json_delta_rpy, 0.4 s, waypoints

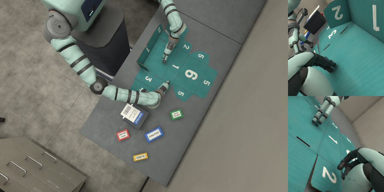R 604 -140 814, 6 20 -98, 24 95 20, 29, tips 12 9 92, 14 65 91, 5 37 62. L 510 57 813, 2 -3 -100, -16 99 -4, 81, tips 13 9 102, 18 -89 104, 4 -85 106. Base. Camera 612 -401 1888, -8 14 -99, 87 50 0

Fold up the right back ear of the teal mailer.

{"right": {"position": {"x": 1.2, "y": 33.1, "z": 43.6}, "rotation": {"roll": 0.3, "pitch": 0.1, "yaw": 0.0}, "grip": 0.27, "thumb": {"thumb_x": 3.3, "thumb_y": 7.8, "thumb_z": -3.2}, "index": {"index_x": 0.0, "index_y": 0.1, "index_z": 0.0}, "middle": {"middle_x": 0.0, "middle_y": 0.0, "middle_z": 0.1}}, "left": {"position": {"x": -1.2, "y": 1.6, "z": -16.1}, "rotation": {"roll": 1.4, "pitch": 1.0, "yaw": 0.3}, "thumb": {"thumb_x": 4.2, "thumb_y": -3.0, "thumb_z": 0.8}, "index": {"index_x": 0.0, "index_y": 0.1, "index_z": 0.0}, "middle": {"middle_x": -1.2, "middle_y": -4.1, "middle_z": 2.0}}, "base": {"forward": 0.1, "left": 0.2, "turn_left": 0.0}}
